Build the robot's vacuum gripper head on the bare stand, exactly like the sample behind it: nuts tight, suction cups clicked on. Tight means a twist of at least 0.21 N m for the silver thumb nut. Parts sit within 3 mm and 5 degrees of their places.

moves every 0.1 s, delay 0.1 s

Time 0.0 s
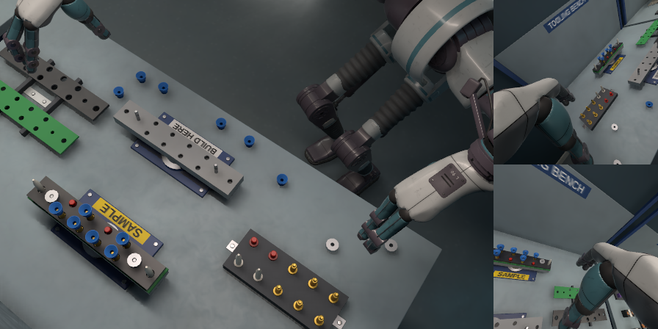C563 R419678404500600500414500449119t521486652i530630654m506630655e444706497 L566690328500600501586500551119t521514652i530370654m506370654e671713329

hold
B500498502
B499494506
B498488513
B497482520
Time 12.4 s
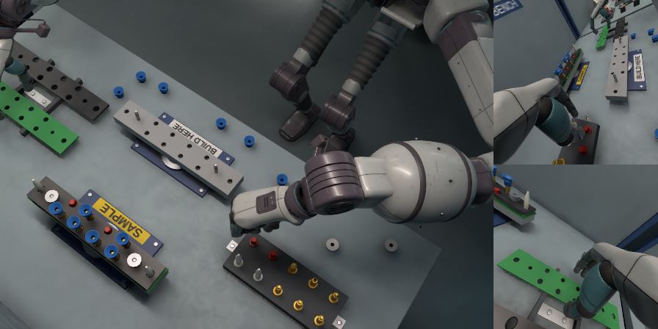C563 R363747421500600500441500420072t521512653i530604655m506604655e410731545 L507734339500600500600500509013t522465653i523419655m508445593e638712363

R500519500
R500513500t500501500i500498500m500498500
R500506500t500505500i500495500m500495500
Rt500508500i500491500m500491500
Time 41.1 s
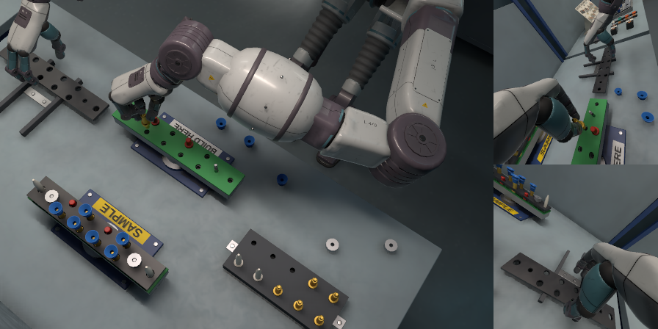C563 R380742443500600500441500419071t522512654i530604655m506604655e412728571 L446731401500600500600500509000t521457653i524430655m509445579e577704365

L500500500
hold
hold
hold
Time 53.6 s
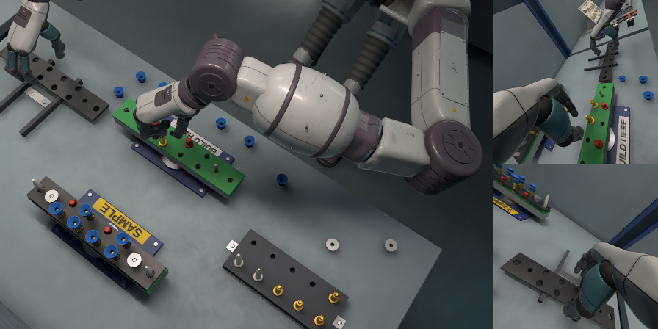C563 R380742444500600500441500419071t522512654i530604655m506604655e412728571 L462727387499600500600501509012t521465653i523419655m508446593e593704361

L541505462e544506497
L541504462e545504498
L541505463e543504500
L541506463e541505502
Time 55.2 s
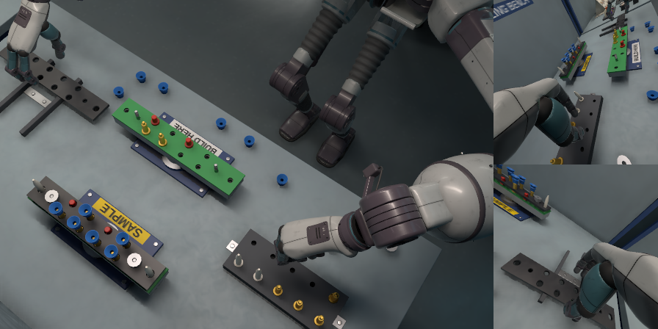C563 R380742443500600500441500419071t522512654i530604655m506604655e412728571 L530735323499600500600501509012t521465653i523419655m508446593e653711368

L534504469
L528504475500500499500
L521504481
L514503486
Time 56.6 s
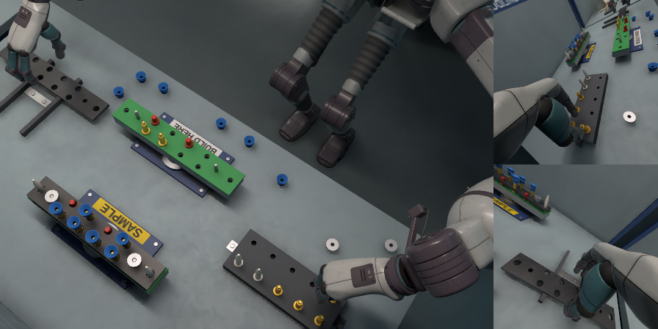C563 R380742443500600500441500419071t522512654i530604655m506604655e412728571 L546739309500600500600500509012t521465653i523419655m508446593e660713371

L500522499t500496500i500505500
L500515500e504501502
L500508500500501500500t500496500i500506500
Lt500496500i501506500
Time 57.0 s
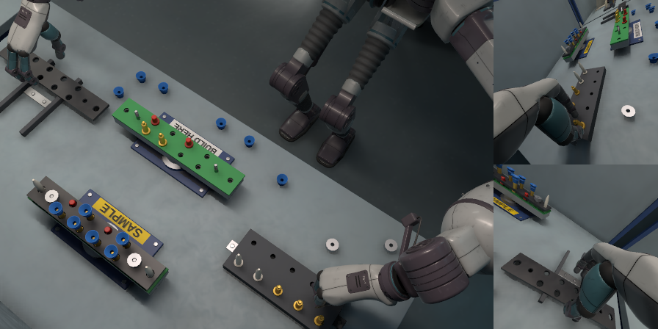C563 R380742443500600500441500419071t522512654i530604655m506604655e412728571 L546748308500600500600500509008t521462653i523423655m508446593e662715372

Li501506500
Lt500496500i501506500
Lt500496500i501506500
Lt500497499i500504498m500500499
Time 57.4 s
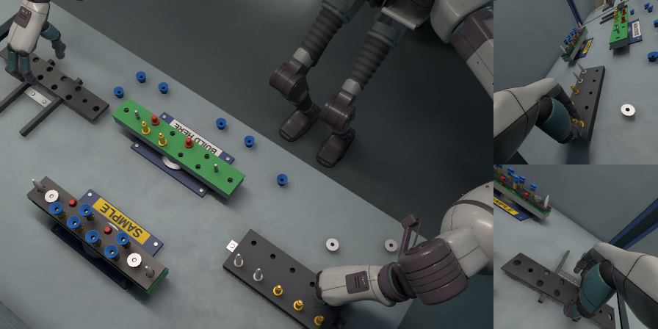C563 R380742443500600500441500419071t522512654i530604655m506604655e412728571 L546749308500600500600500508001t521459653i524429655m508446593e661715372

L500499500t501492497i502509496m501500497
L500494501t501486495i502514494m501501496
L499486502m500500496
L492477508t502486496i502514495m500500496
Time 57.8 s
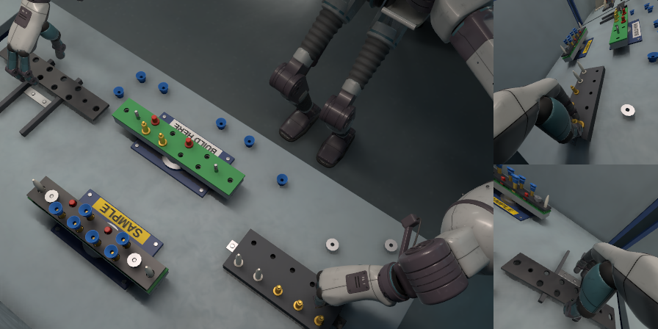C563 R380742443500600500441500419071t522512654i530604655m506604655e412728571 L546748308500600500600500508000t521458653i525430655m509446591e661714372

L484472515m500500496
L474475524m500500496
L467483531m500500496e487494494
L463488535e486495494
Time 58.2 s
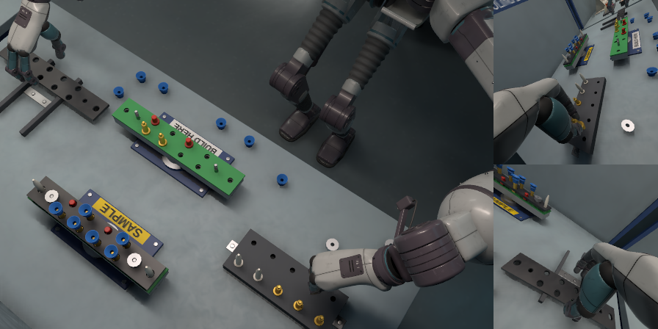C563 R380742443500600500441500419071t522512654i530604655m506604655e412728571 L540738314500600500600500508000t520457652i524431655m509446586e658712370

L462488537m500500496e483496493
L461488538e479497492
L461488538e477496492
L461489537m500499498e476496492
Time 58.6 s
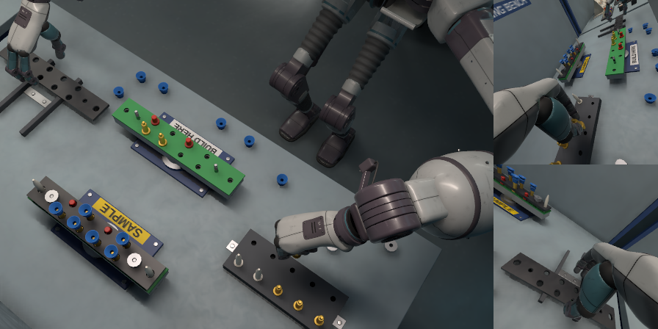C563 R380742443500600500441500419071t522512654i530604655m506604655e412728571 L525733329500600500600500508000t520457652i524431655m509446581e651711367

L461489537500500501500e474496492
L461489537e471495492
L461488538
L461488538
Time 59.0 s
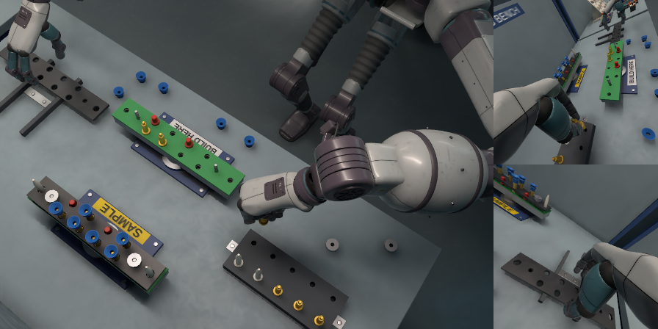C563 R380742443500600500441500419071t522512654i530604655m506604655e412728571 L508728345500600500600500508000t520457652i524431655m509445579e640709364

L461488538
L461489538e465490495
L461490538499499501500t504487496m500499499
L461492538
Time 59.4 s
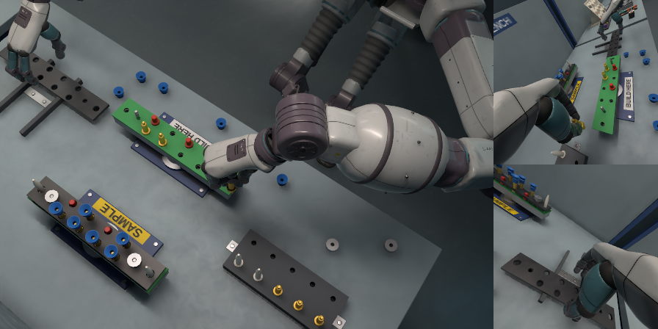C563 R380742443500600500441500419071t522512654i530604655m506604655e412728571 L492724361500600500600500508000t520457652i524431655m509445579e625706361

L461496538
L462500536e459493500
L464505534e463495501
L471513528e472503501
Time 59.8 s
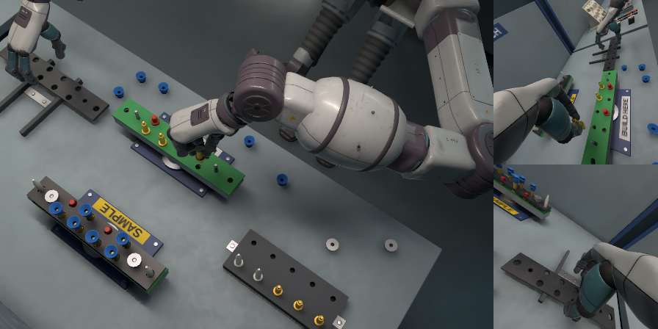C563 R380742443500600500441500419071t522512654i530604655m506604655e412728571 L476722377500600500600500509000t521457652i524431655m509444579e608703360

L479521521e480509501
L489522511e490510501
L495517504e498508500
L500510500
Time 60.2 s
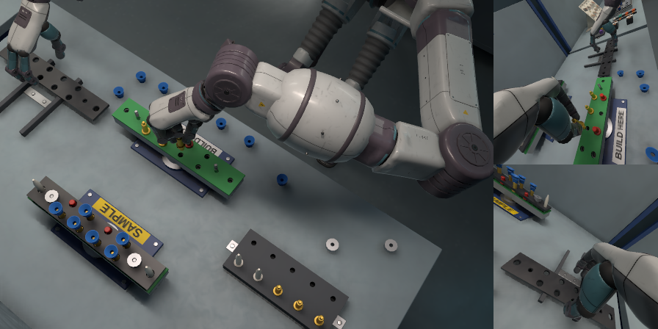C563 R380742443500600500441500419071t522512654i530604655m506604655e412728571 L466729386500600500600500509000t521457652i524431655m509444579e599705360

L501504500
L500499500
hold
hold
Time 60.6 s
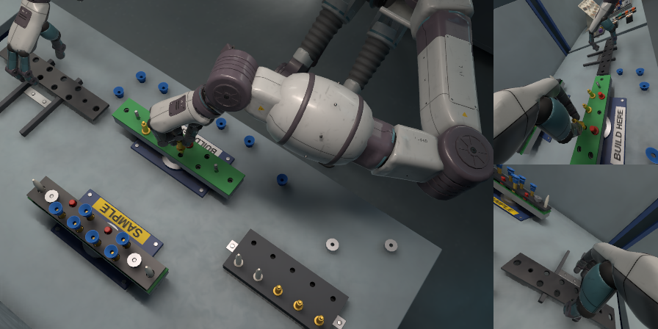C563 R380742443500600500441500419071t522512654i530604655m506604655e412728571 L466731386500600500600500509000t521457652i524431655m509444579e599706360

L499501500
L498503500
L497507498
L496510497
L498511498
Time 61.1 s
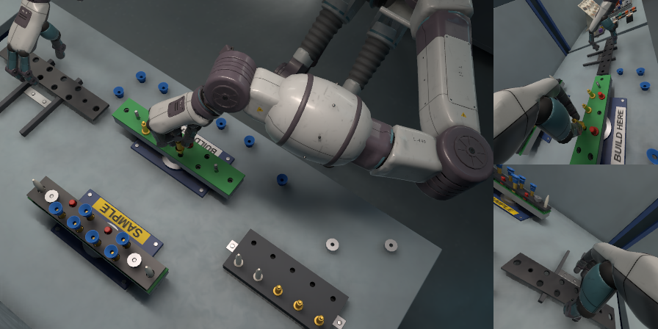C563 R380742443500600500441500419071t522512654i530604655m506604655e412728571 L465733386500600500600500509000t521457652i524431655m509444579e599707360

L500510500
L501509501
L501508501t503490497i501510497
L500506500t501497499i500503499
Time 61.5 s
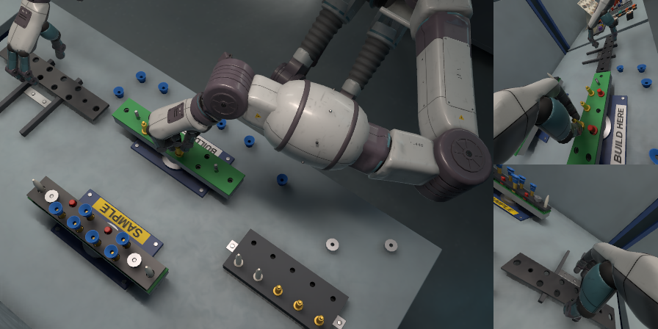C563 R380742443500600500441500419071t522512654i530604655m506604655e412728571 L465737386500600500600500509000t521457652i524431655m509444579e599710360

Lt500501500i500500499
Li500499500
Lt500501500i500499500
L500500500i500499500
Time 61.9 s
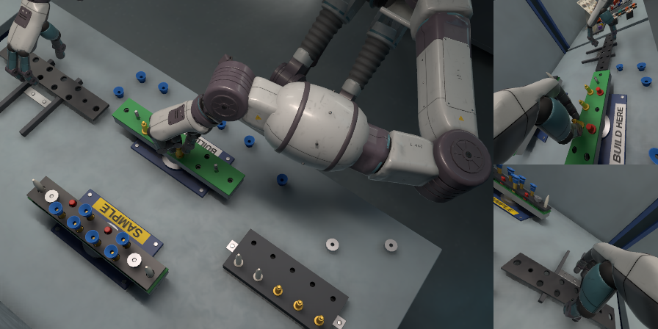C563 R380742443500600500441500419071t522512654i530604655m506604655e412728571 L465738386500600500600500509002t521459653i524429654m509444579e599710360

Lt500503500i499497500
Lt501507500i499491500m500501503
Lt501507500m500500505
Lt500504500m500501510
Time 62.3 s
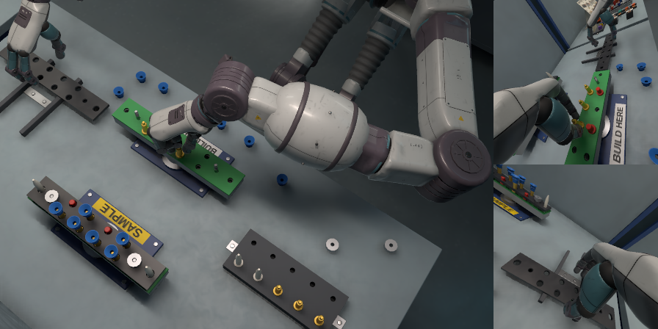C563 R380742443500600500441500419071t522512654i530604655m506604655e412728571 L465738386500600500600500509007t521462653i524426655m509444579e599710360

L500499500m500500506
L500493500t500499500m500499505
L500485500m500500503
L501475499t500499501m500500503e496485501
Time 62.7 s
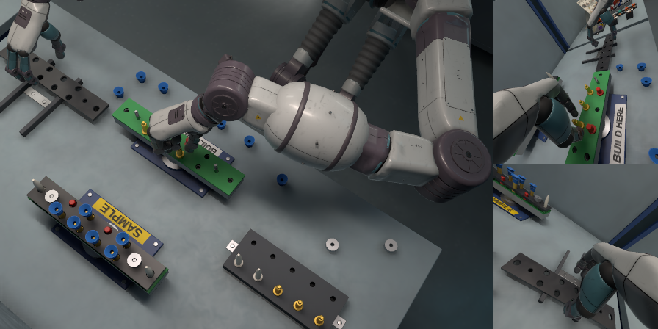C563 R380742443500600500441500419071t522512654i530604655m506604655e412728571 L465737386500600500600500509013t521466653i523419655m509445587e599710360

L503470497e500482500
L511477486m500500502
L521491472500500499500m500500502
L528499459
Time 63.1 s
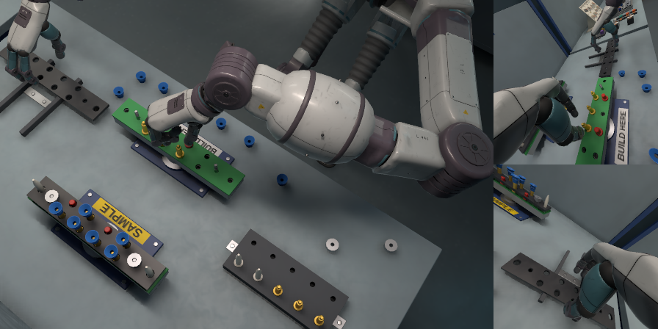C563 R380743444500600500441500419071t522512654i530604655m506604655e412728571 L467727384499600499600501509013t521465654i523419655m509445590e600705360

L533503454m500501502e535505499
L534504453e537504500
L534504454m500500501e534504501
L534505454e531505502
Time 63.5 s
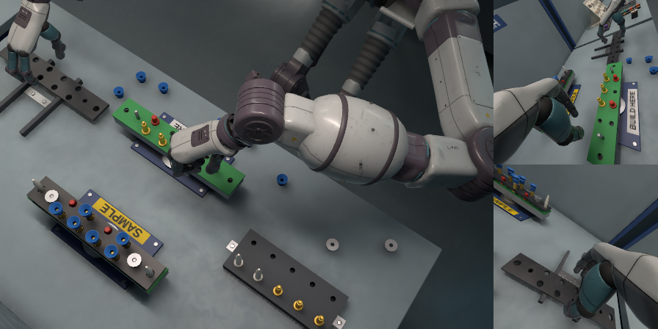C563 R380742443500600500441500419071t522512654i530604655m506604655e412728571 L480727365500600500600500509012t521465654i523419655m509446593e614706360

L534505453e530505503
L534503452e526503503
L534504453501500499500e523503503
L534505454e520503503
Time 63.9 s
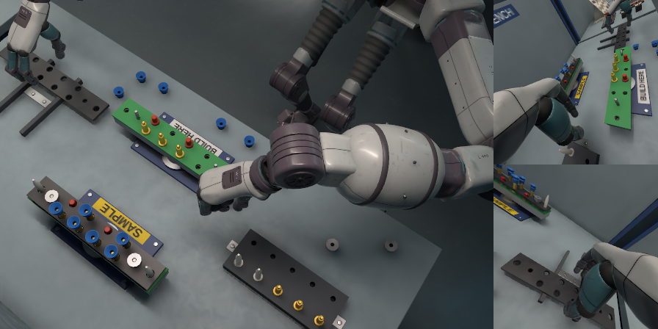C563 R380742443500600500441500419071t522512654i530604655m506604655e412728571 L494729346500600500600500509012t521465654i523419655m509445593e627708361

L534504454e518502503
L533503454e516501503
L532504456e514502503
L528507461e509504502
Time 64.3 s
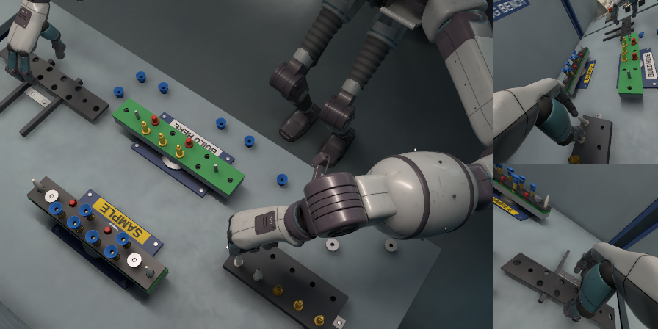C563 R380742443500600500441500419071t522512654i530604655m506604655e412728571 L508731326500600500600500509012t521465654i523419655m509445593e635710362

L523511468e508504502
L515514479e507504502
L507514490
L502509497
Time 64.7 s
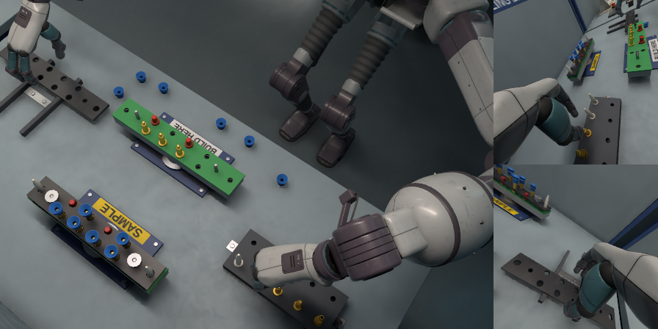C563 R380742443500600500441500419071t522512654i530604655m506604655e412728571 L518735312500600500600500509012t521465654i523419655m509445593e638711363

hold
hold
hold
hold
L500506501
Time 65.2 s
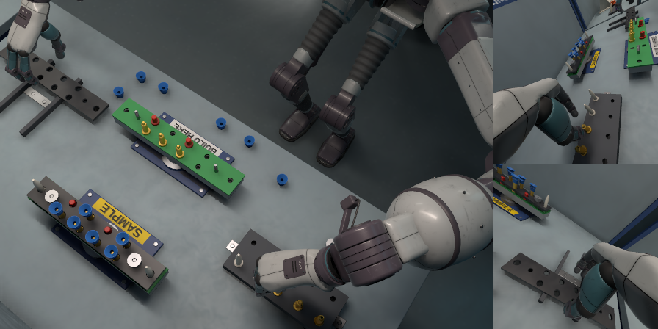C563 R380742443500600500441500419071t522512654i530604655m506604655e412728571 L518737312500600500600500509012t521465654i523419655m509445593e639712363

L500512501
L500521500
L500525499t500497500i500501500
L500522500t500494499i500504500
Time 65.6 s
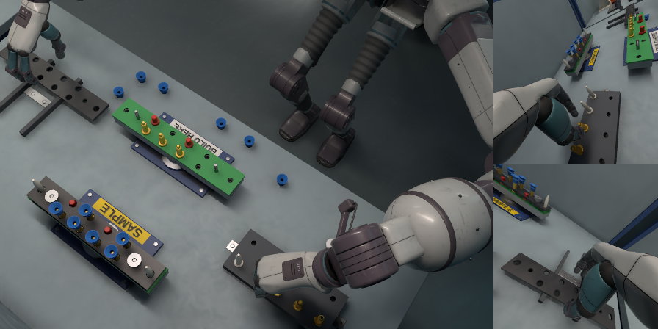C563 R380742443500600500441500419071t522512654i530604655m506604655e412728571 L518743312500600500600500509012t521465654i523419655m509445593e639714364

L500515500
L500506500499501501500t500495500i500505500
Lt500497500i501505500
L500500500500501500500t500497500i501505500
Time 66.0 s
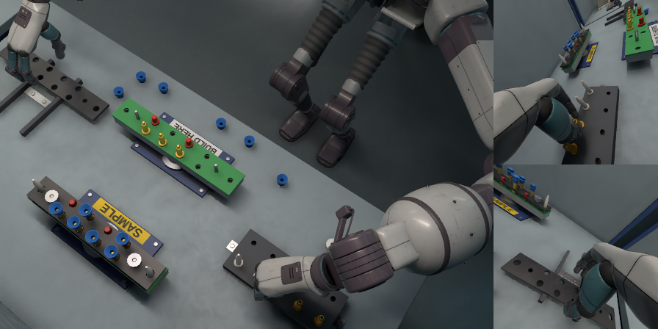C563 R380742443500600500441500419071t522512654i530604655m506604655e412728571 L518749312500600499600500508004t521459653i524424655m509445593e640717364

Lt500496500i501505500
Lt500498500i500505500
Lt500498499i500502499
L501500500t501492497i501507497m500500497
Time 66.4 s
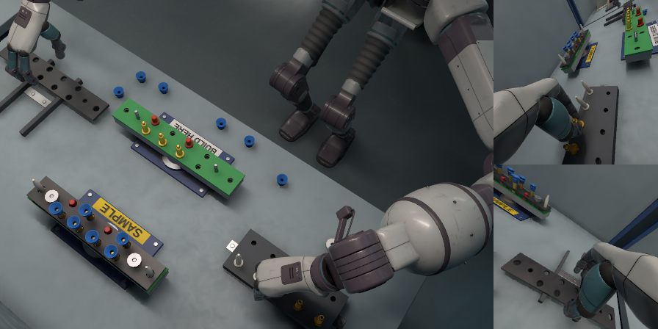C563 R380742443500600500441500419071t522512654i530604655m506604655e412728571 L518749312500600500600500508000t521458654i524428655m509445593e640717364

L501494500t501486495i502512495m500501496
L500486501t501485495i502514495e499491499
L497471503m500500496
L495460507t502487496m500500496
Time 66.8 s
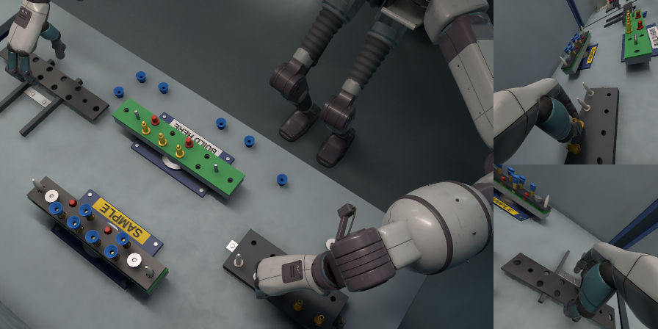C563 R380742443500600500441500419071t522512654i530604655m506604655e412728571 L518745312500600500600500508000t521455652i524429654m509446589e640716364

L490454515m500500496
L485456523t503490497i502511496m500500496
L479467533t502494499i501507498m500500496e489484497
L475479541500499500500t502496499i501505499m500500496
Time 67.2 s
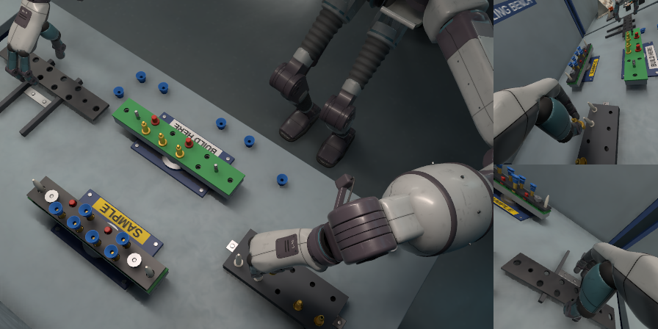C563 R380742443500600500441500419071t522512654i530604655m506604655e412728571 L513727319500600500600500508000t521456652i524429654m509446584e637710363

L472489545t502494499m500500496
L470495546t502492498i501508498
L470498546t502491498i501509497m500499498e483496497
L470498546t502490497i502511496m500498498e482495497
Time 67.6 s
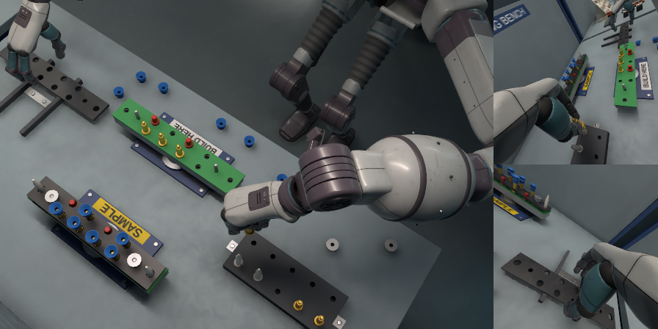C563 R380742443500600500441500419071t522512654i530604655m506604655e412728571 L502723338500600499600500509000t521456653i524428655m509446580e632707362

L470497547t502488496i502512495e479495497
L471498547t502486495i502513495e477496497
L470497546e477494498
L471498545
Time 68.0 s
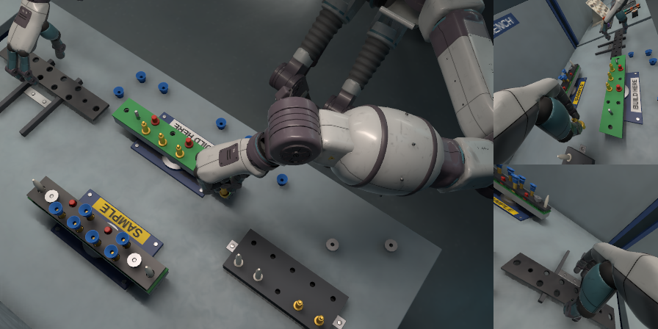C563 R380742443500600500441500419071t522512654i530604655m506604655e412728571 L489722358500600500600500509000t521456653i524429654m509444578e623705361

L472498544t503487496
L475502541
L480512530500500501500
L488524519
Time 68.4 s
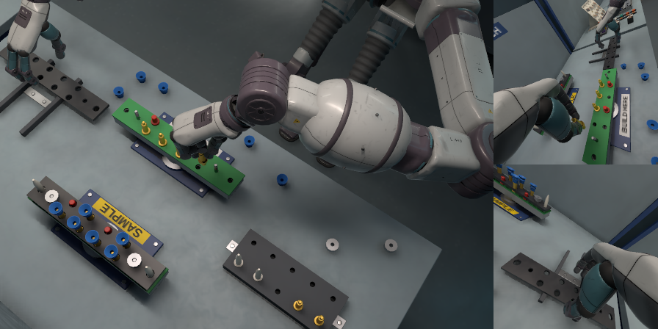C563 R380742443500600500441500419071t522512654i530604655m506604655e412728571 L478722375500600500600500508000t521456652i524429654m509444578e612703360

L495526508e499509500
L499518502t502492498i501509498
L500509500t502493498i501507498
Lt502496499i501505498
